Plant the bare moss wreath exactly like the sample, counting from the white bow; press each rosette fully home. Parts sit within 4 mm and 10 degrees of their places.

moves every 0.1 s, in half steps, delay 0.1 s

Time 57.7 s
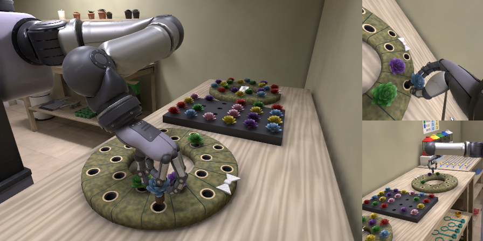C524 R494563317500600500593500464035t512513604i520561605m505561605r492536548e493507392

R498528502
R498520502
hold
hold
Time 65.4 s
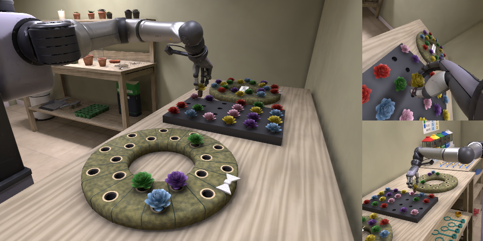C524 R522551436500600501559499581038t512514605i520564605m505564605r492535549e450506458

R522498386498560498500e535502484
R517498385498558500500e539504481
R511498385500558500500
R507498384500558500500
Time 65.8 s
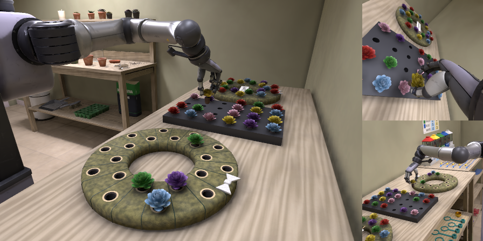C524 R525551419500600501581499559037t512514605i520564606m505564605r492535549e456506455

R503498385500560500500
R498498384500560500500e539504475
R492500385498560500500e540508470
R488502384498558498500t500508498i499495499m500495499r500501499e540514470
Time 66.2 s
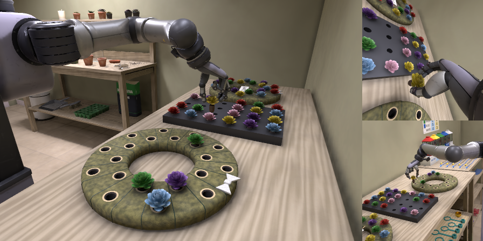C524 R526551396500600501597500523037t512514605i520563606m505564605r492535549e463505450

R484508385498558498500e540512468
R480514386500558498500e541508464
R475518391500558500500e539508463
R472516396500554500500e538510461
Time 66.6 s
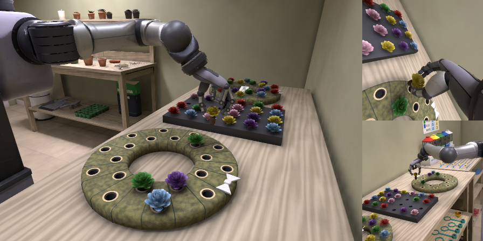C524 R524553376501600500599499488035t512514604i520563605m505563605r492536548e470507445

R473512410498548500500e530512471
R475508424498540500500e526508471
R479504445500530500500e521506475
R485502460500522500500
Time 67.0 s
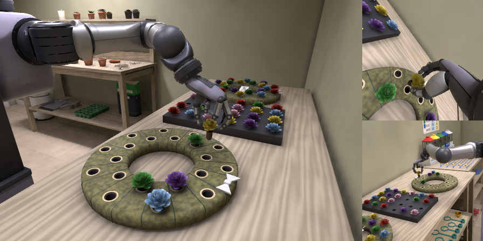C524 R520555361501600500592499461035t512515604i520562605m505563605r492536548e476508439

R491502477
R496506491498506500500
R498506498
hold
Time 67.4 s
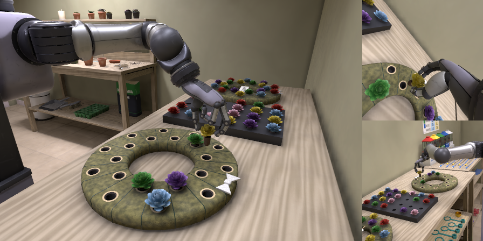C524 R519556357501600500589500454035t512515604i520562605m505563605r492536548e478509437

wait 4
R498498502
hold
hold
hold
R498516502
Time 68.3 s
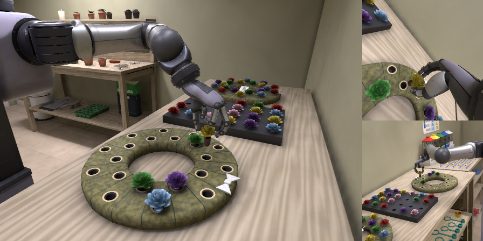C524 R519556357500600500589500454035t512515604i520562605m505562605r492536548e478509437

R498534502
R498550502
R498552500
R498546500
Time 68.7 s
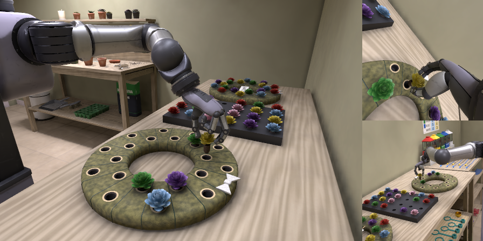C524 R519562357500600500589500454035t512515604i520562605m505563605r492536548e478511437

R498538500
R498528500
R498520500
hold
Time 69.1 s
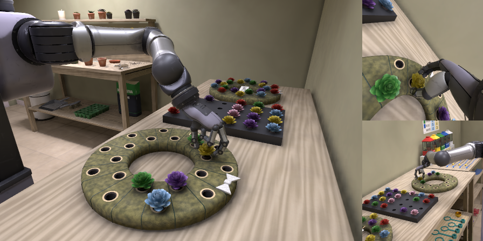C524 R519569357500600500589499454037t512513604i520563605m505563605r492536548e478513436

Rt502509500i500495500
hold
hold
Rt501506499i500497499m500497499
R498498502t500501500i499500500m500499500
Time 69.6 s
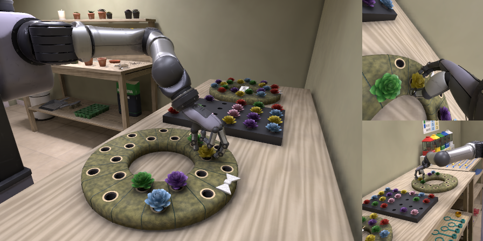C524 R519570357501600500589499454041t512511605i521565605m505565606r492536548e478514436

Rt499499500i499501500m500501500
R498496502t500498500i500502500m500502500
R498494500t500497500i500503500m500503500
R498490500t500493500i500509500m500509500r500499502
R498482500t500494500r500499504
R498470500t501497500r500498505
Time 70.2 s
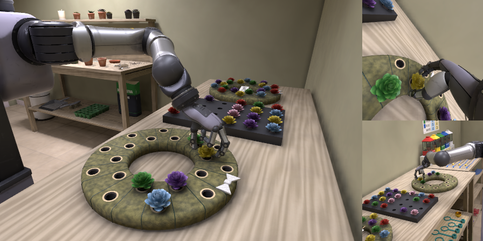C524 R519569357500600500589500454050t512507605i520569606m505570606r492536548e478513436

R499452506500498500500r500499505
R499438515500494500500e490482512
R500428537500484500500r500500502e481480523
R502428561500472500500
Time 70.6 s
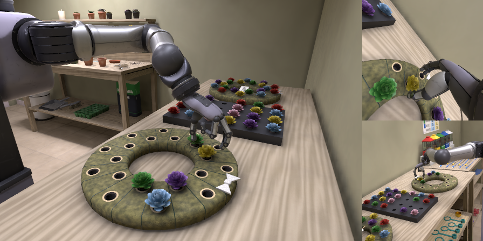C524 R519562358500600500589500455059t513504605i520575606m505575606r492534554e477511437

R501442588500460500500r500500501
R501458606500452500500
R498478617500448500500e443488548
R497490622502446500500e441498548
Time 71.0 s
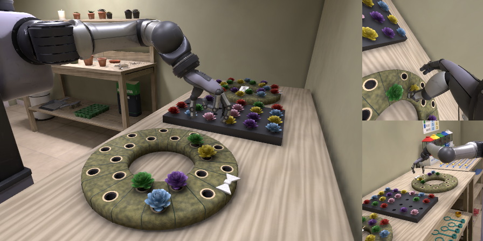C524 R519552371500600499597500474059t513504605i520575606m505575606r492534555e471507444

R493500623502446500500e439506547
R488508622502444500500
R484526620500444500500
R480542619500444500500
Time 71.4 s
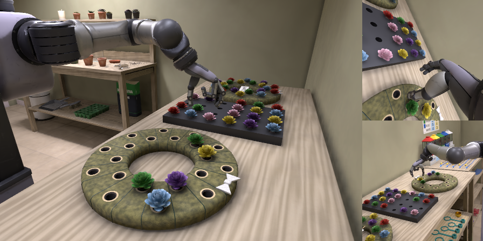C524 R519551392501600500600499506059t513504605i520575606m505575606r492534555e460507452

R477552616500448500500e439528530
R477554608500450500500
R476544594502458500500
R478532577502464500500
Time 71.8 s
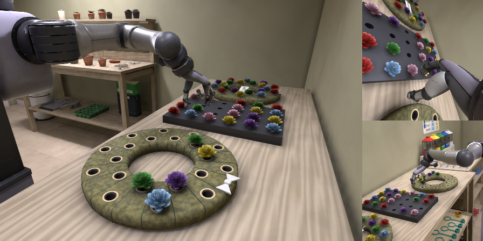C524 R516559412500600500593500538059t513504605i520575606m505575606r492534555e449510458

R482516557502474500500
R486508540500480500500
R491506525
R494506512
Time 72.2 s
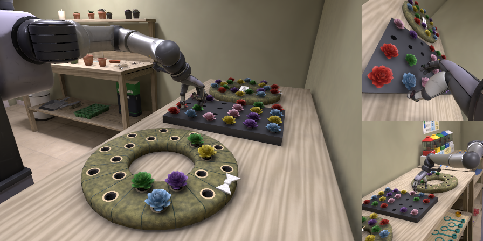C524 R513564423501600500584499554059t513504605i520575606m505575606r492534555e443512460

hold
R498502498
hold
hold
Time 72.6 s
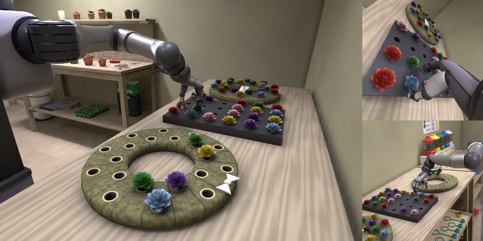C524 R512565425501600500583499556059t513504605i520575606m505575606r492534555e442512461

R498498500
R498502500t500503500i500497500m500496500
R500520500t500504500m500495500
R500538498t500504500i500497500e505530497
R502538498t500504500i500497500m500495500e507528496
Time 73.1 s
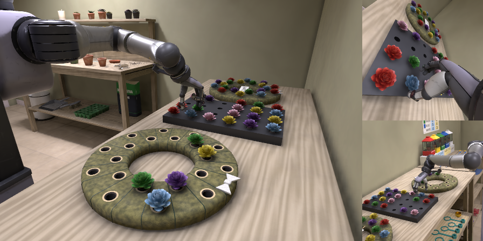C524 R512565425500600500583499555056t513505605i520573606m505574606r492534555e442513461

Rt500504500i500496500m500495500
R498506500t500504500i500496500m500494500
Rt500499500i500496500m500494500
Ri500495500m500494500
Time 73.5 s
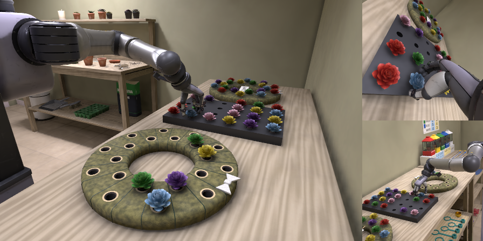C524 R513571425500600500583499556048t513508605i520569606m505567606r492534555e443516460

Ri500495500m500499500
Ri500494500m500500499
Ri500494500
Rt500503500i500498499m500497499
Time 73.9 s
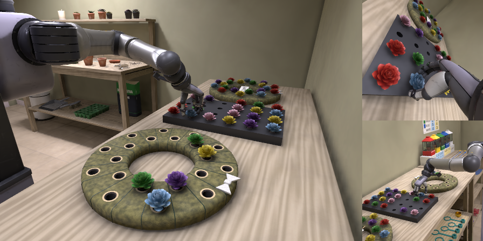C524 R513571425501600500583499555044t513507605i520564606m505564606r492534555e443516460

Rt500508500i499497499m500495499r500500498
R495500497m500495499
Ri499496499r500500497
hold
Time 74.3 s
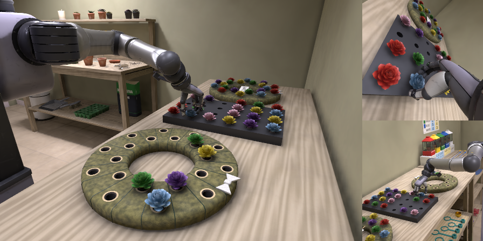C524 R513571425500600500583499556042t513508605i520562605m505562605r492534554e443516460

Rm500496499r500500498
Ri500496500r500500498
Rr500500498
R498490500
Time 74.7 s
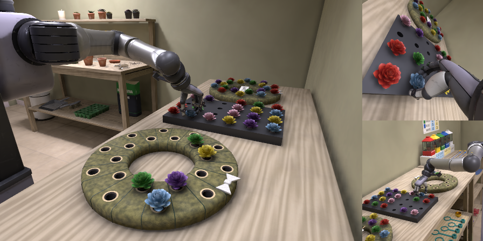C524 R512571425501600500583499556040t513509605i520562605m505562605r492534551e443516460

R498476500r500501498
R500454498t500504500i500497500
R501432494500502500500t500503500i500498500m500498500
R505418476500510500500e511460495
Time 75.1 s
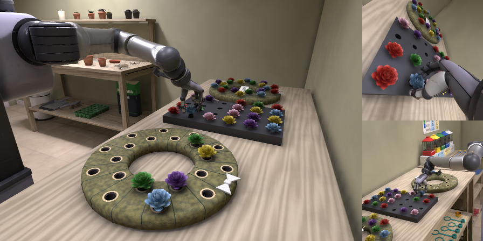C524 R512567424500600500583499555039t513509605i520561606m505561605r492535549e443514460

R511414448500522500500r500500501e526462490
R518426418500534500500t500506499i500497499m500496499e544466484
R523446394500544500500e562474474
R522470380500550500500e569482468
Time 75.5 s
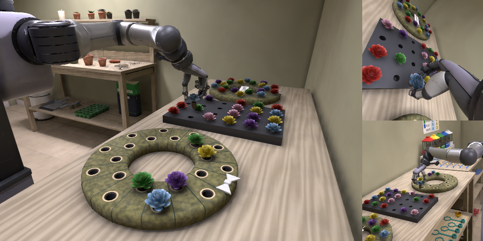C524 R515553415500600500590499544038t512509605i520561605m505560605r492535550e447508459

R518486373500554500500e574496463
R514494370500556500500
R507498369500556500500
R503498370500556500500e569502452
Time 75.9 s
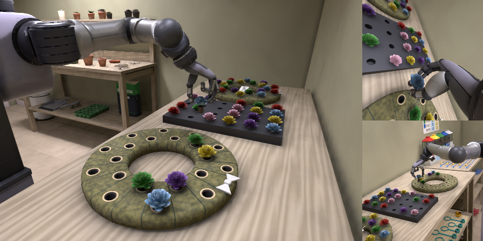C524 R519551393500600501599500513038t512510604i520560605m505560605r492535550e459505453

R500500371498554498500e567504444
R493504370498554498500e563508445
R489510369498554498500e562506439
R484514372500554500500e561510433
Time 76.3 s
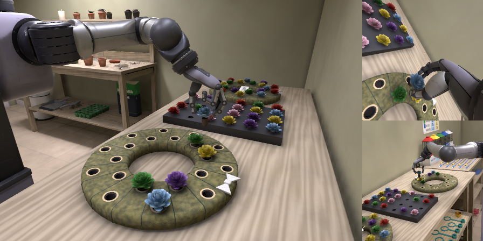C524 R519551373501600500599500484038t512510604i520560605m505560605r492535550e471505444

R481518379500550500500e555510434
R480516394500546500500t501506500i500497500e546510438
R480514410498540500500t501505500e535510447
R482506430498532500500
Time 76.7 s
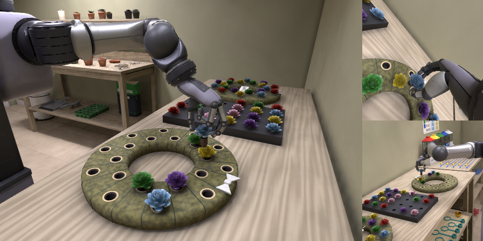C524 R516554350501600501588500452037t513510604i520560605m505560605r492535550e481507433

R486502448498522500500
R491502467500514498500
R494504483
R497506495
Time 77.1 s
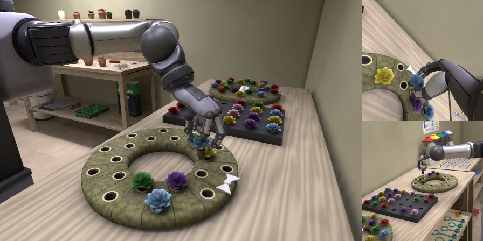C524 R514555341501600500581500441037t513510604i520560605m505560605r492535550e484508426

R498504500498500500500
hold
hold
hold
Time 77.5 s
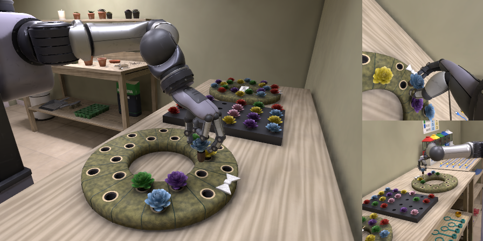C524 R514556341501600499580499441037t513510604i520560605m505560605r492535550e485508426

hold
hold
R498498502
hold
R498498502
R498498502
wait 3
R501516496
R505534493
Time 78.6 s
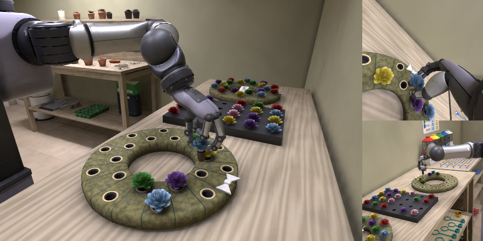C524 R514556341501600499581499441037t513510604i520560605m505560605r492535550e484508426

R505550493
R501552496
R498546500
R496538501
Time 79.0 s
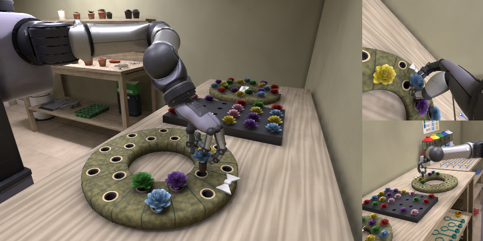C524 R515563340500600500581499441037t513510604i520560605m505559605r492535550e485510425

R498528500
R500520500
R500510500
hold
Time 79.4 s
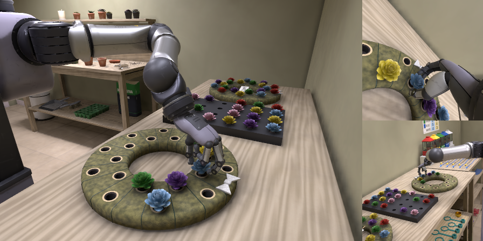C524 R515569340501600500580499441037t513509604i520559605m505559605r492535550e486511424

Rt501508500
Rt501509500r500500499
hold
Rt500507500i499498500
Rt500503500i500499500m500499500
R498498500t500499500i500500499m500501500r500500501
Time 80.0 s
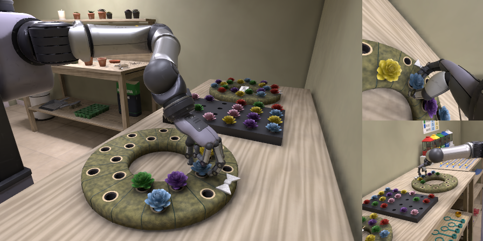C524 R515569340501600499581499441041t514507605i521561606m505561605r492535549e486511424

Rt500498500i500501500m500501500
R498496500t500497500i500503500m500503500
R498494500t500496500i500504500m500504500
R498490502t499493500i500513500m500513500r500499502
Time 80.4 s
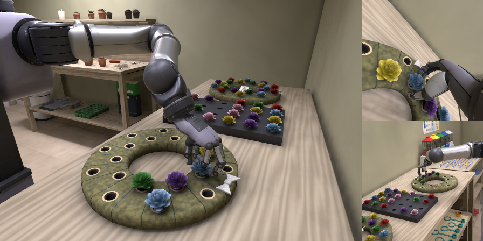C524 R515569340500600499581499441046t514504605i521564606m505563605r492535550e486511424

R498480502t499496500i499511500m500511500r500499504
R498468502t499501500r500499504e497498507
R501448506t500504500r500500503
R505434513500496500500r500500502
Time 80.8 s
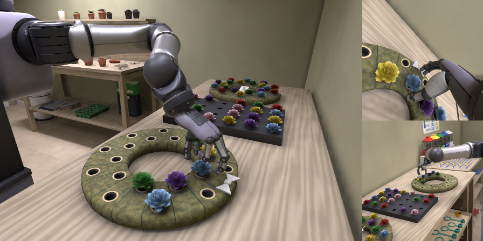C524 R515566340501600499581499441061t513501605i520575606m505574605r492534554e486511424

R517422539500490500500
R531422567500482500500
R546438604500472500500e457482563
R556460631500464500500e445494576
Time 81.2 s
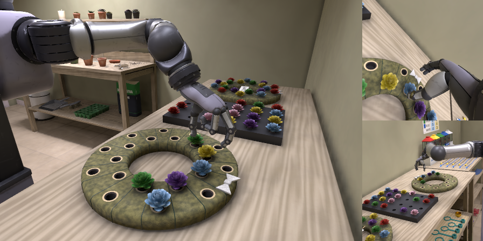C524 R518553347500600499584499446059t513503605i520575606m505575605r492534555e483507429

R559482651502458500500e439502575
R556492658500458500500e434504572
R549498661502458500500e433506566
R543498663500458500500e433504558
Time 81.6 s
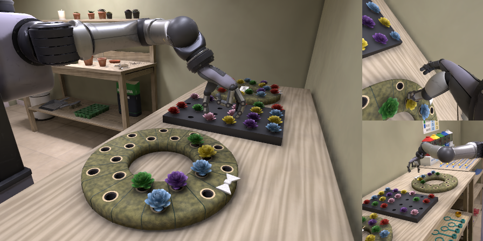C524 R529550373500600500595499468059t513503605i520575606m505575605r492534555e473507442

R535498664502456500500e434504552
R532498667500456500500e434504546
R523498667500458500500e434502542
R517500668500458500500e440506534
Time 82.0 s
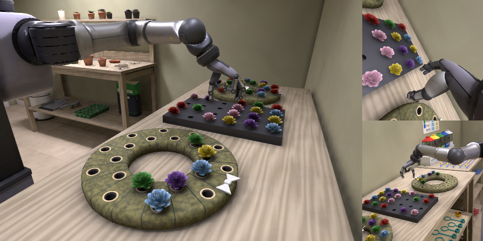C524 R535550401500600500600500493059t513503605i520575606m505575605r492534555e461507452

R509498668502458500500e443504529
R505502669502456500500e448504524
R501512666502458500500e450508522
R495528661502458500500e457520518
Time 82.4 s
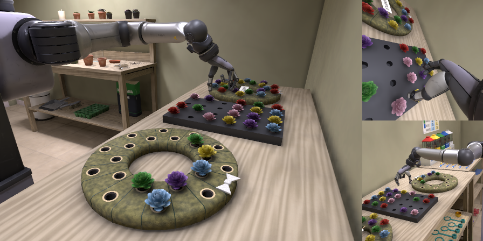C524 R537550430500600500598500519059t513503605i520575606m505575605r492534555e450508458

R491548650502462500500
R488562638500464500500
R488560620500470500500
R488546601502474500500e484528504
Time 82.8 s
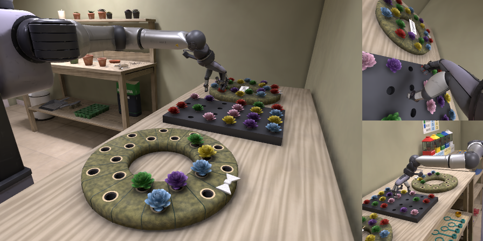C524 R537557454500600500592500538059t513503605i520575606m505575605r492534555e444512460

R489526578502480498500
R490514558502486500500
R495506532500492500500
R497506513500496500500
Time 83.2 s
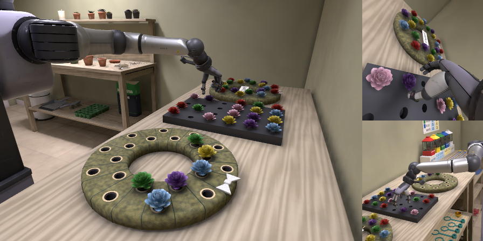C524 R535564470500600500586500551059t513503605i520575606m505575605r492534555e442516460

R498504502
hold
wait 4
R495496497
hold
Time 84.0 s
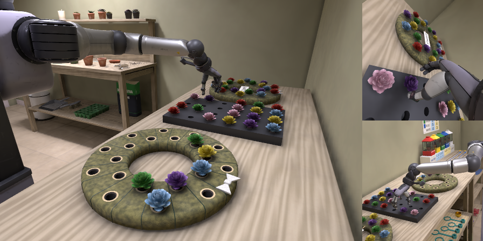C524 R535565471500600500586500552059t513503605i520575606m505575605r492534555e442516460

hold
R498498498
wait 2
R494520499t500505500i500497500m500495500
R492538500
